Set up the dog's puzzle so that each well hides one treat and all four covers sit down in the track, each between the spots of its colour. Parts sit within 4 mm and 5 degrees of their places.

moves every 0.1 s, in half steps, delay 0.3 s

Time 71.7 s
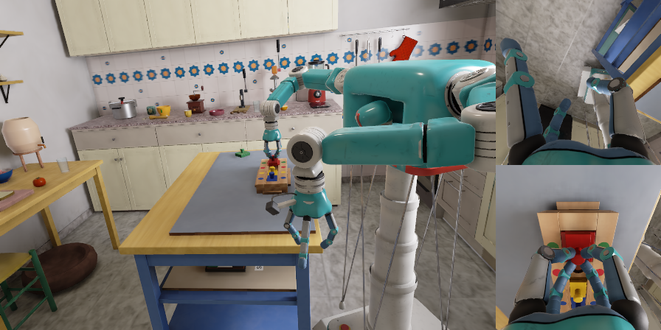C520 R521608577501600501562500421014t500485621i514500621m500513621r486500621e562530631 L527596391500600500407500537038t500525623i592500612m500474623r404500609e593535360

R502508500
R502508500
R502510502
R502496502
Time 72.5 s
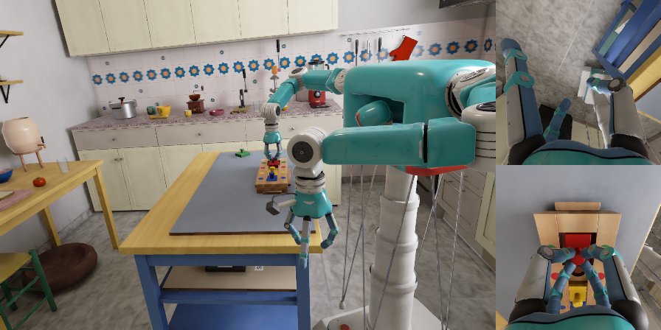C520 R522610577501600501562500421014t500485621i514500621m500513621r486500621e562531631 L527596391500600500407500537038t500525623i592500612m500474623r404500609e593535360

hold
R501500494
R501500484
R497500470
R494500458
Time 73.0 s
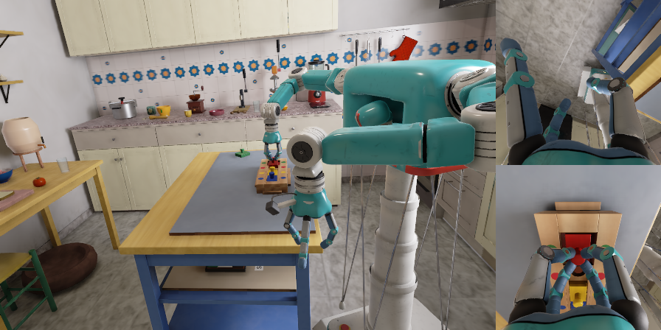C520 R522610577500600501562500421014t500485621i514500621m500513621r486500621e561531631 L527596391500600500407500537038t500525623i592500612m500474623r404500609e593535360

R494500448
R495500446
R498500456
R500500472t500509495i486499492m500487493r515499492
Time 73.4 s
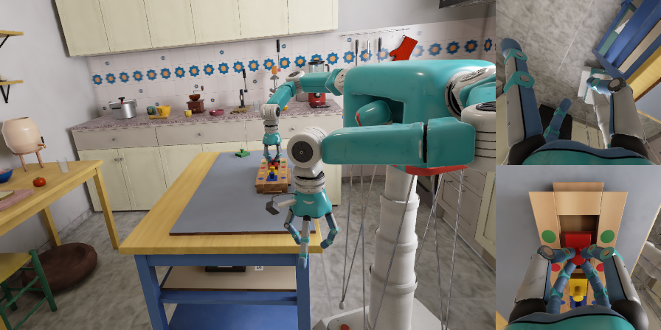C520 R520610568500600501562500421014t500485621i514500621m500513621r486500621e556536627 L527596391500600500407500537038t500525623i592500612m500474623r404500609e593535360

R499500488t500503499i495500498m500495498r505500498
Rt500499500i501500500m500501500r499500500
R502500498t500498500i502500500m500502500r498500500
Rt500497500i502500500m500502500r497500500
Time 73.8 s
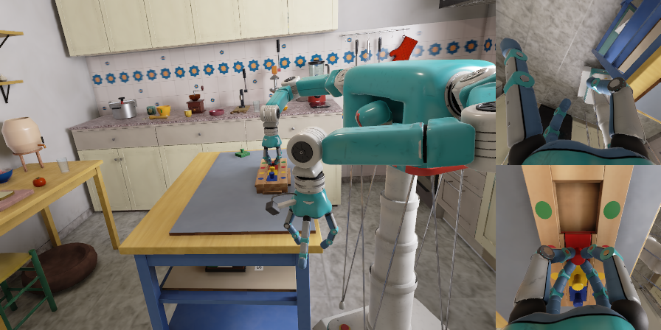C520 R520610562500600501562501421015t500485621i514500621m500513621r486500621e552540624 L527596391500600500407500537038t500525623i592500612m500474623r404500609e593535360

Rm500502500r498500500
hold
hold
hold
hold
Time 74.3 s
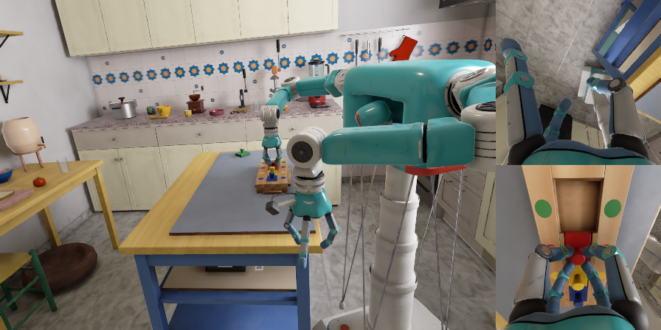C520 R520611561500600501562500421022t500481621i517500621m500516621r483500621e551540623 L527596391500600500407500537038t500525623i592500612m500474623r404500609e593535360

R500480504t500496501i506500501m500506501r495500501
R497462510500502500500t500494501i509500501m500508501r493500501
R487454535500510500500i508500501m500508501
R475458562500518500500i505500501m500505501r495500501
R467474583500522500500t500498501m500503501
R464492591500524500500
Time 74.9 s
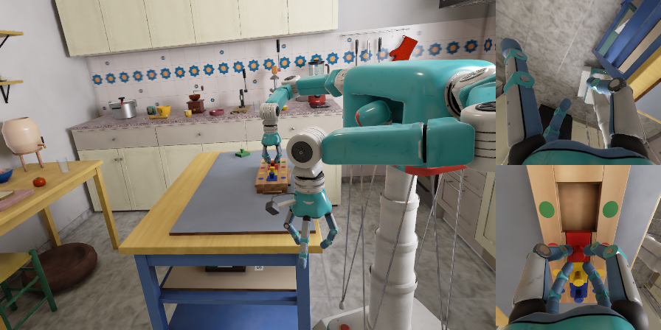C520 R519606563501600501561500420031t500477622i522500622m500521622r478500622e554535625 L527596391500600500407500537038t500525623i592500612m500474623r404500609e593535360

R462502592500524502500
R462504594500524502500
R464504593500522500500
R464504593500522500500
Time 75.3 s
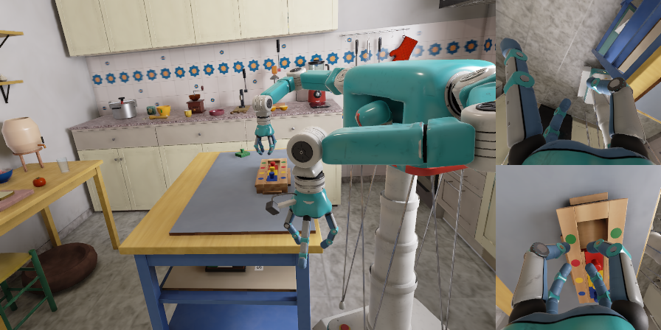C520 R511602581501600501546500411037t500474623i526500623m500525623r475500623e561529630 L527596391500600500407500537038t500525623i592500612m500474623r404500609e593535360

R462506592500524500500
R462506592500524500500
R464506591500524500500
R464504591502524500500
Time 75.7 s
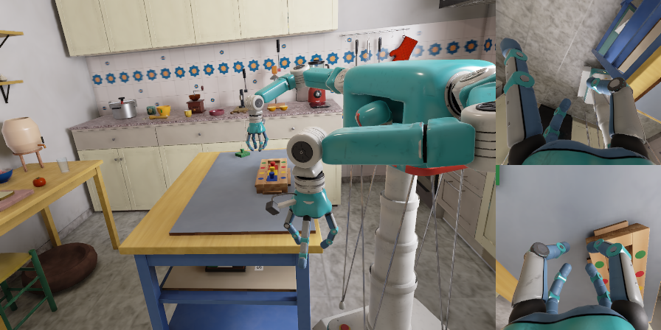C520 R503603602501600500529500404037t500474623i526500623m500525623r475500623e564527632 L527596391500600500407500537038t500525623i592500612m500474623r404500609e593535360

R464506591502524500500e481514488
R464506591500524500500e473518486
R464506589500522502500e466530481
R467512583500520502500e462538475
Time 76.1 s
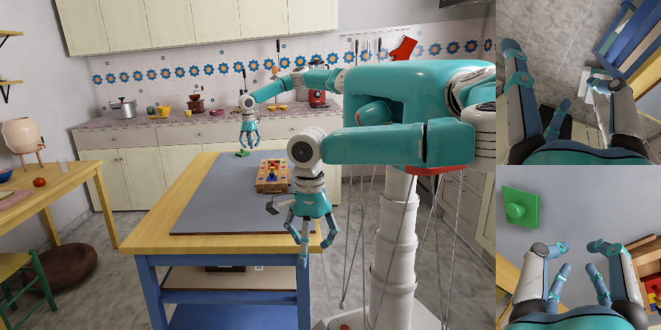C520 R494605622501600500511500401037t500474623i526500623m500525623r475500623e561531630 L527596391500600500407500537038t500525623i592500612m500474623r404500609e593535360

R473512565500518500500e459536469
R484512542502512500500
R492508523502506502500
R501504508
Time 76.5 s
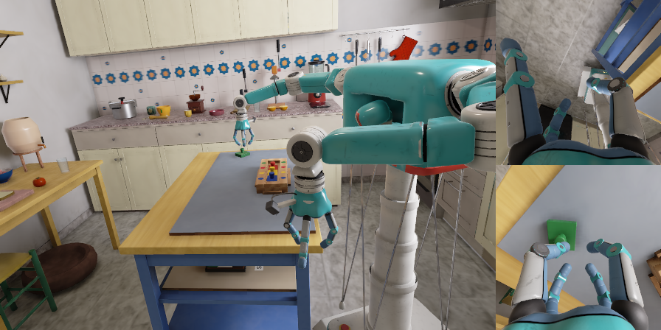C520 R486607641501600499495499400037t500474623i526500623m500525623r475500623e553538625 L527596391500600500407500537038t500525623i592500612m500474623r404500609e593535360

hold
R502498502
hold
hold
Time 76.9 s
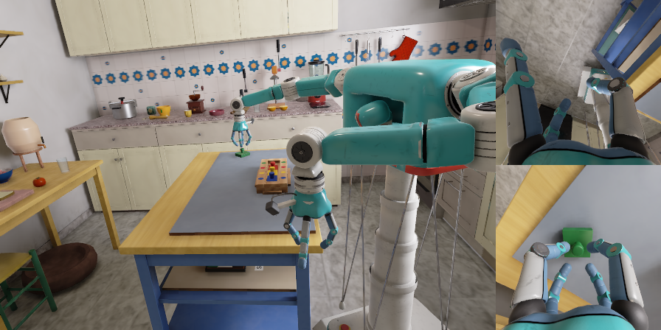C520 R484609645500600500491500400037t500474623i526500623m500525623r475500623e551540623 L527596391500600500407500537038t500525623i592500612m500474623r404500609e593535360

R500508500500502500500
R498520500t500504499i497500500m500497500r503500500
R498526500i496500499m500496499r503500499
R500524500500502500500t500509497i488500496m500489496r511500496
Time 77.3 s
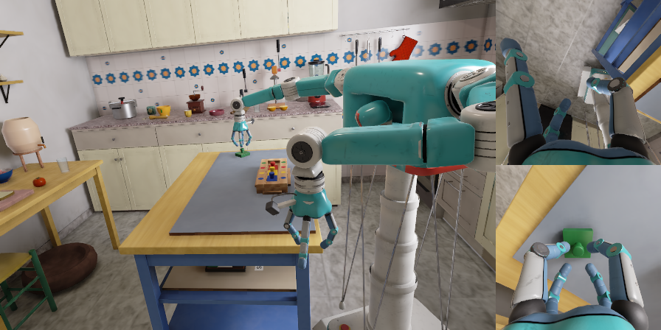C520 R484610645500600500490500400037t500474623i526500623m500525623r475500623e551541623 L527596391500600500407500537038t500525623i592500612m500474623r404500609e593535360

R502514500t500501500i498500500m500498500r502500500
Rt500506498i491500497m500491497r509500497
Rt500498501i503500502m500504502r497500502
Rt500503499i496500499m500497499r503500499
